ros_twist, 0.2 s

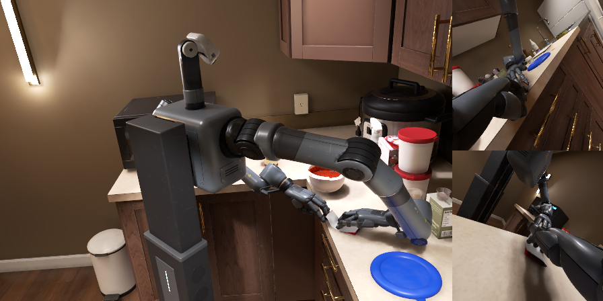R 331 -418 898, -10 40 -91, -8 91 40, 0, tips 58 103 74, 29 107 123, 6 111 124, -18 106 120. L 319 -247 903, 4 -40 -92, -8 91 -40, 10, tips 29 -81 90, 29 -107 123, 6 -107 125, -18 -104 121. Camera -639 -883 1675, 62 68 -38, 71 -70 -10

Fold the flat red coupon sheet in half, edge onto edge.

right_twist: {linear: {x: 0.000, y: -0.001, z: 0.026}, angular: {x: 0.00, y: 0.00, z: 0.00}}
right_gripper: {position: 0.000}
right_thumb: {thumb_x: 0.000, thumb_y: 0.000, thumb_z: 0.000}
right_index: {index_x: 0.000, index_y: 0.000, index_z: 0.000}
right_middle: {middle_x: 0.000, middle_y: 0.000, middle_z: 0.000}
right_ring: {ring_x: 0.000, ring_y: 0.000, ring_z: 0.000}
left_twist: {linear: {x: 0.000, y: 0.000, z: 0.000}, angular: {x: 0.00, y: 0.00, z: 0.00}}
left_gripper: {position: 0.007}
left_thumb: {thumb_x: 0.000, thumb_y: 0.000, thumb_z: 0.000}
left_index: {index_x: 0.000, index_y: 0.000, index_z: 0.000}
left_middle: {middle_x: 0.000, middle_y: 0.000, middle_z: 0.000}
left_ring: {ring_x: 0.000, ring_y: 0.000, ring_z: 0.000}
